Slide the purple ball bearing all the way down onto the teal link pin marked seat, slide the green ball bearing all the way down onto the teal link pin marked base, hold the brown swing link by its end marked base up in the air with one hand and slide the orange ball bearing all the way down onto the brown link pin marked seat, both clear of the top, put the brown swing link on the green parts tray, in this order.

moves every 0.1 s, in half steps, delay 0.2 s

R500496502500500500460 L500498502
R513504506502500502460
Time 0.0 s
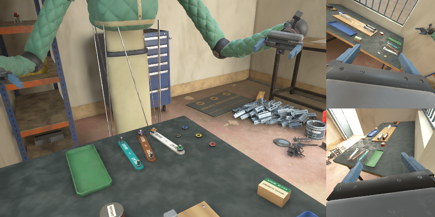C523 R376552416578526444444491418110e316562569 L590540456433525430426489567110e581561607

R537514510506500505460
R563526513509502509460
R585536518511502513468e512506487
R598544521512502516500e520510484
R596544521513502514500e527514479
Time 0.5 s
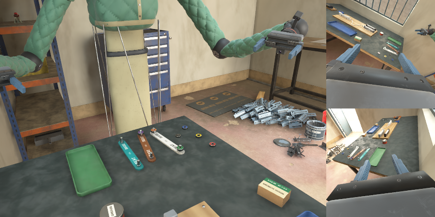C523 R388557418576534445444492418040e316563569 L589540456433525430426489567110e581561607

R596542521515502514500e533518476
R596542521514502516500e541522473
R598540519514502516500e550524469
R598542521514502516500e558526470
R598540519515502514500e566528469
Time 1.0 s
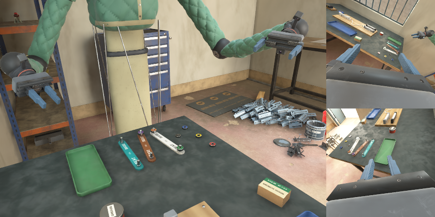C523 R413570423569551448443495418038e325567565 L590540456433525430426489567110e581561607

R598538521515502514500e572528468
R600538520514502516500e577528464
R596536519514502516500e577526464
R598536519514502516500e582524465
R596534519515502514500e582520465
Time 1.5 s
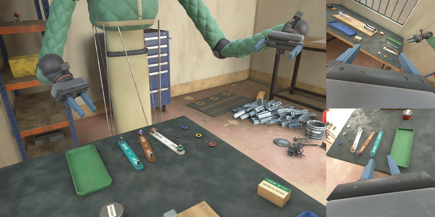C523 R440581428560566455442497419038e343575559 L590540456433525430426489567110e581561607

R598536519515502514500e587518464
R595534517514502516500e587514464
R589530516513502514500e582510465
R581526515511502511500e576506468
R561520513509500509500e560504473
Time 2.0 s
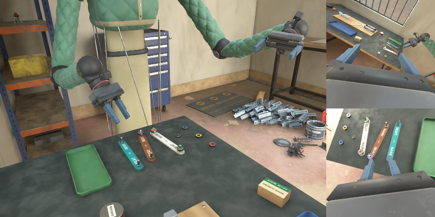C523 R466590433550578462440499420038e365579552 L590540456433525430426489567110e581561607

R541510509507500507500
R519506506
hold
R500498502500500500500
hold
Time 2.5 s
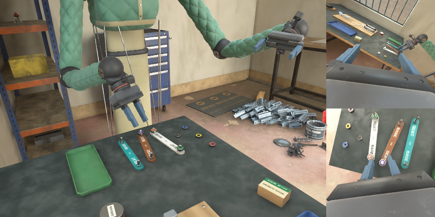C523 R476594435545583466440500420038e373580549 L590540456433525430426489567110e581561607

L498496502
hold
hold
R494494501
hold
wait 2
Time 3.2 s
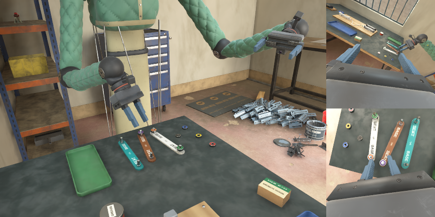C523 R476593435545583466440500420038e373580549 L590540456433525430426489567110e581561607

R500514500
R500530500
R500536500
R498530500
R498524500
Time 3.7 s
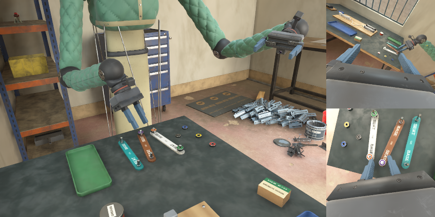C523 R476598435545583466440500420038e373580549 L590540456433525430426489567110e581561607

R498518502e512502501
R498508502
hold
hold
R498498502500500500462
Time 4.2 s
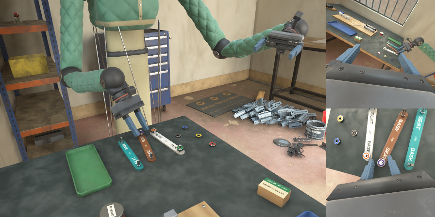C523 R476603435545583466440500420038e373580551 L590540456433525430426489567110e581561607

hold
hold
hold
hold
hold
hold
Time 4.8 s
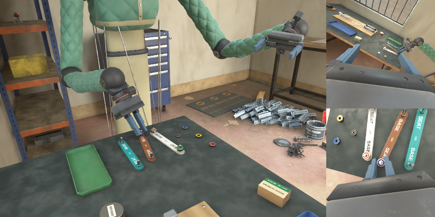C523 R476603435545583466440500420021e373580551 L590540456433525430426489567110e581561607

hold
R498482500
R498466500
R497454494500502500500
R498452480
R500464448500506500500e532490449
R502480414500510500500e544484433
R503496400500512500500e541478422
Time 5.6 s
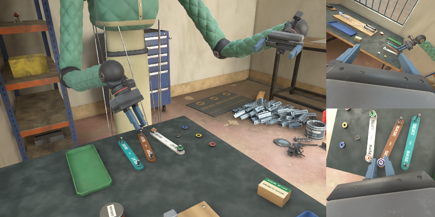C523 R476594432545583466439500421021e376579545 L590540456433525430426489567110e581561607

R502496396498512500500e511466403
R500496395498512500500e511462403
R497496399500512500500e509456404
R500496409500510500500e508454410
R498498425498508500500e512462429
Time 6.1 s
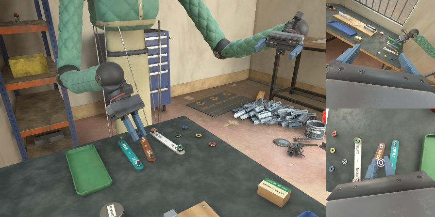C523 R478594405541583461431500428021e380571523 L590540456433525430426489567110e581561607

R498508447498506500500
R499516472
R499516490
R496510498
R498504502
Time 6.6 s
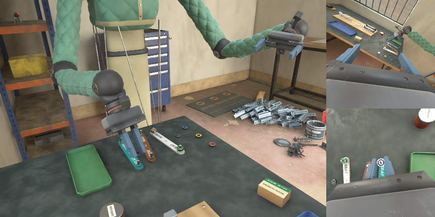C523 R478596390538583459427500431021e382566514 L590540456433525430426489567110e581561608

hold
R498498502
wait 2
R498500502
R496504502
R496504502
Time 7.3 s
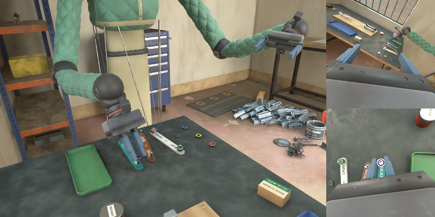C523 R478598390538583459427500431021e382566514 L590540456433525430426489567110e581561608

R498502500
R500500502
hold
R496500504
hold
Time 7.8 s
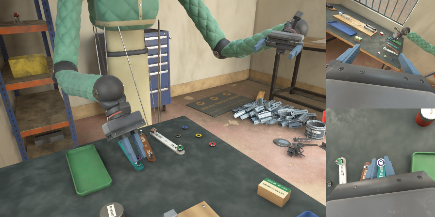C523 R478599390538583459427500431021e382566514 L590540456433525430426489567110e581561608

R496500500
R498502500
R498506500
R498510502
R498510502
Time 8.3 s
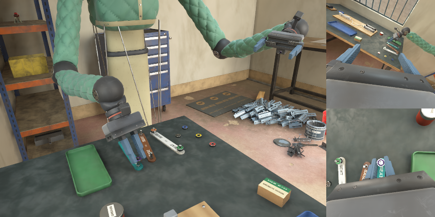C523 R478600390538583459427500431021e382566514 L590540456433525430426489567110e581561608

R498508502
R498506502
R498504502
hold
hold
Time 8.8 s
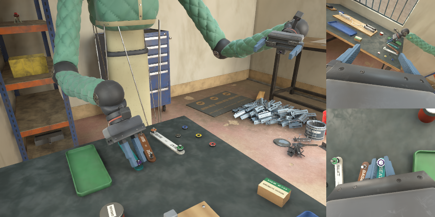C523 R478603390538583459427500431021e382567515 L590540456433525430426489567110e581561608

R498500502500502500517
hold
hold
hold
hold
hold
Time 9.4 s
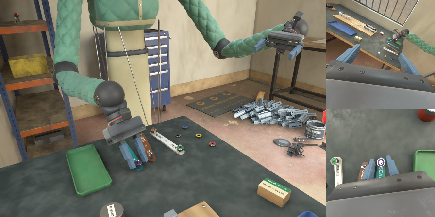C523 R478604390538583458427499432038e382567515 L590540456433525430426489567110e581561607

R498484502
R498466502
R509448507500496498500e514494485
R530444518500492498500
R555456532498486498500
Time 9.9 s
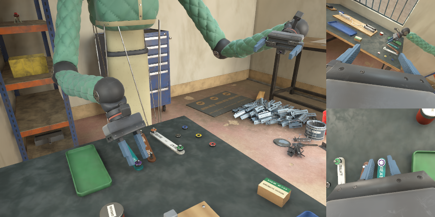C523 R479598390539583459427500431038e382566514 L590540456433525430426489567110e581561608

R572478542498482498500
R583496550498480498500
R587500550498480496500e544502501
R577500547498480496500e544502503
R562500539498484498500
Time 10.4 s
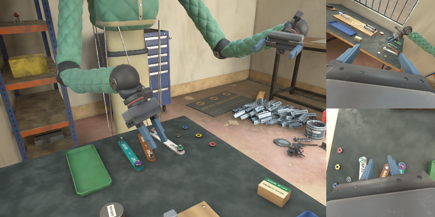C523 R498593401546581464439500421038e389567514 L590540456433525430426489567110e581561607

R549498530498488498500
R534498522498492498500
R519498512498494498500
R507498507
hold
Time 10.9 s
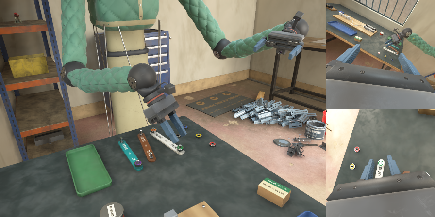C523 R509593408551580468447500415038e393567515 L590540456433525430426489567110e581561608

hold
R498512502
R498528502
R498536504
R498532502
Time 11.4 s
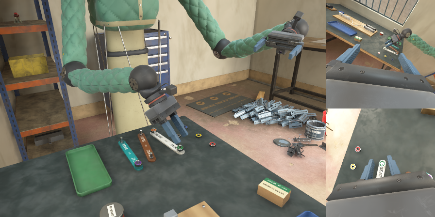C523 R510596408551580468447500415038e393568516 L590540456433525430426489567110e581561608

R498524502
R498516500
hold
R498498502
R498496502
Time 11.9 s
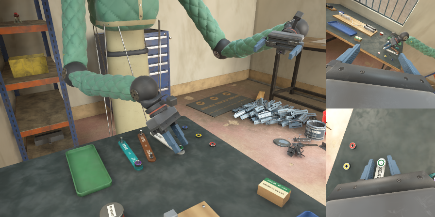C523 R510603408551580468447500415038e393568517 L590540456433525430426489567110e581561607

R498498502500500500462
hold
hold
hold
hold
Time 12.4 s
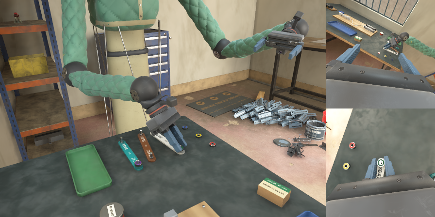C523 R510603408551580468447500415021e393568517 L590540456433525430426489567110e581561607

hold
R498480502e513496493
R494464501e511496491
R483452506500502500500
R464450512500504500500
R433464523500506500500
R406486530500510500500
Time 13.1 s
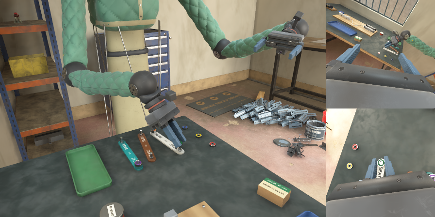C523 R508596409551580468446500416021e391569517 L590540456433525430426489567110e581561607

R391500534500512498500e430518548
R391498534500512498500e432516551
R391500536500512500500e430512548
R393500536500512500500e430508546
R400500531502510500500e435506543
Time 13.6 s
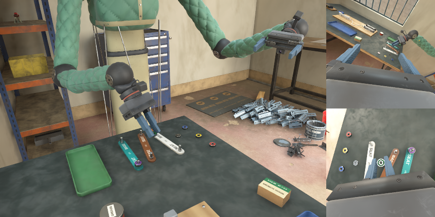C523 R483593416548579463439500421021e370573530 L590540456433525430426489567110e581561608

R412502528502508500500e445502538
R437510521500506500500
R462518512
R483520506500502500500
R494514501
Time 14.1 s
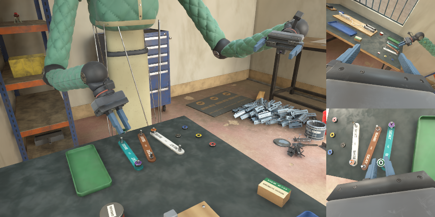C523 R462595423545580460433500426021e356574540 L590540456433525430426489567110e581561607

hold
R498500502
hold
hold
R498498502
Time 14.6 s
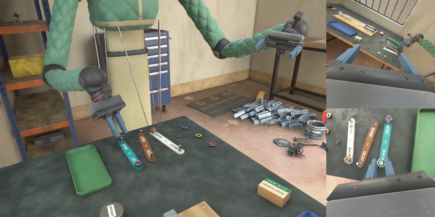C523 R460598423545580459433500426021e356574541 L590540456433525430426489567110e581561607

hold
hold
R500498502
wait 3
R498500502
R498504502
R498504500
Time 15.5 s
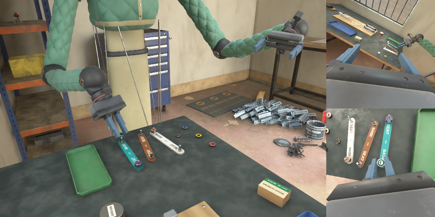C523 R461598423545580460433500426021e356574541 L590540456433525430426489567110e581561607

R498502500
R498500502
R498500504
hold
R496500502
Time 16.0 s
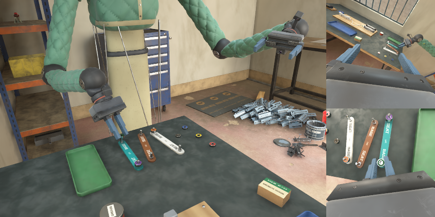C523 R461599423545580460433500426021e356574542 L590540456433525430426489567110e581561607

hold
R498502500
R500506500
R498510500
R498512502
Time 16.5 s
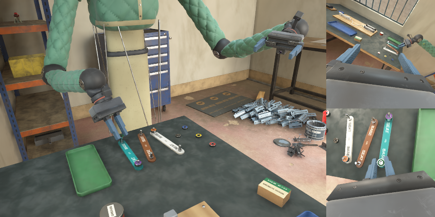C523 R461600423545580460433500426021e356574542 L590540456433525430426489567110e581561607

R498510502
R498508502
R498504502
hold
hold
